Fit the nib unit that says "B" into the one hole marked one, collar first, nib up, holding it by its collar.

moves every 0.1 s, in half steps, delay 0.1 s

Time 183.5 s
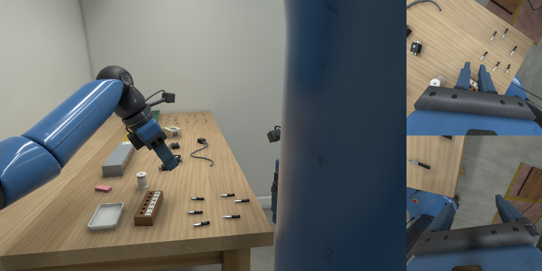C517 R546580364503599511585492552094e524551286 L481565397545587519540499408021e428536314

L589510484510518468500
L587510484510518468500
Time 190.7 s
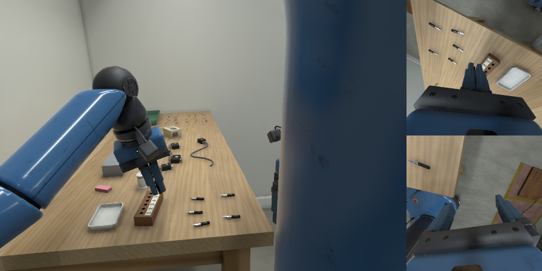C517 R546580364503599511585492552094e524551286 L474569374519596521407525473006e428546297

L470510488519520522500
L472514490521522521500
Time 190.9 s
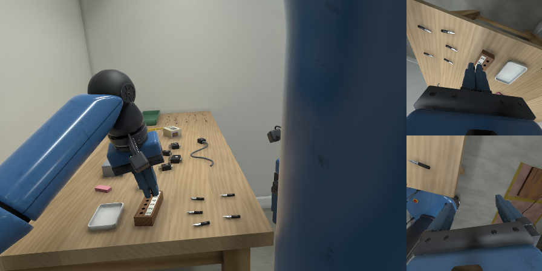C517 R546580364503599511585492552094e524551286 L470570373514595527403519483006e426548293

L475516491521522519500
L479518493516518516500
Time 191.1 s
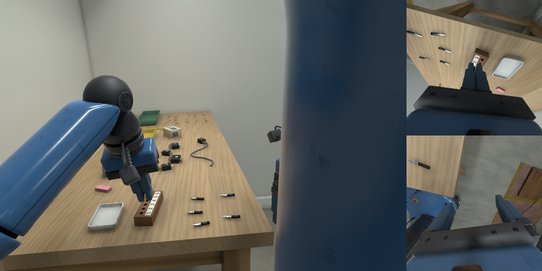C517 R546580364503599511585492552094e524551286 L467571371508594533401511492006e425549288

L485520494512512513500
L492522497507506507500
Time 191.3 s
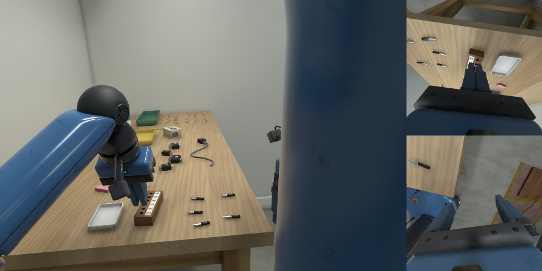C517 R546580364503599511585492552094e524551286 L464573370504591540400503502006e423551284

L496520499
L500512500
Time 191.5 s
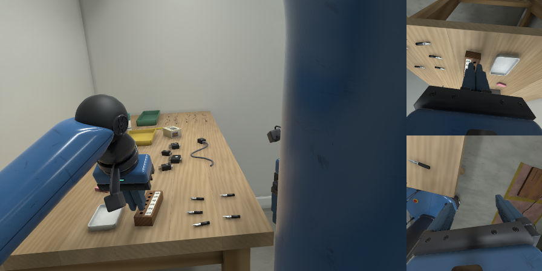C517 R546580364503599511585492552094e524551286 L463576370502590543400500505006e421551282

L500504500500500500500
hold
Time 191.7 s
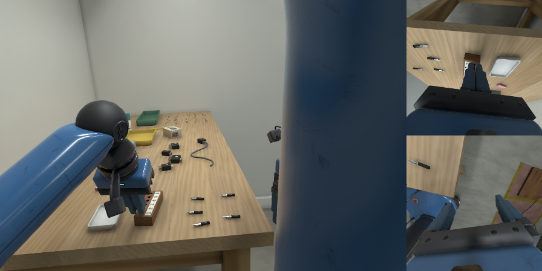C517 R546580364503599511585492552094e524551286 L463577370502590543400500505006e421552281

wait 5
L500502500
L500506500
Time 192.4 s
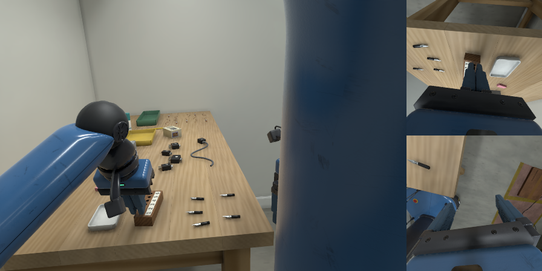C517 R546580364503599511585492552094e524551286 L463578370502590543400500505006e421552281

L500506500
L500506500
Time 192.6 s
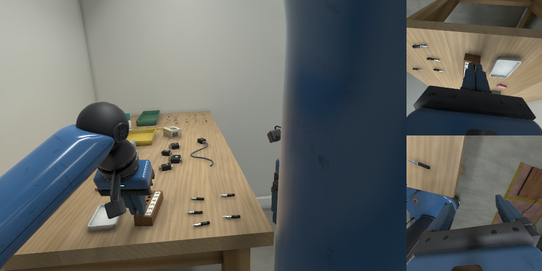C517 R546580364503599511585492552094e524551286 L463578370502590543400500505006e421552281

L500506500
L500506500
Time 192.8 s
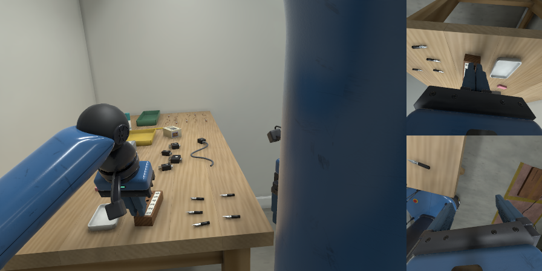C517 R546580364503599511585492552094e524551286 L463579370502590543400500505006e421552281

L500508500
L500508498
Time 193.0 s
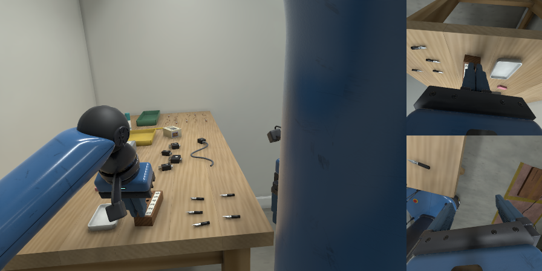C517 R546580364503599511585492552094e524551286 L463579370502590543400500505006e421552281

L500506498
L500504500
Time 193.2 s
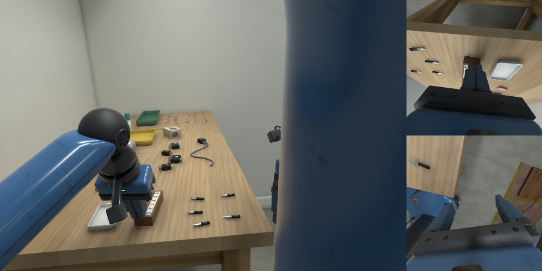C517 R546580364503599511585492552094e524551286 L463581370502590543400500505006e421552281

hold
hold
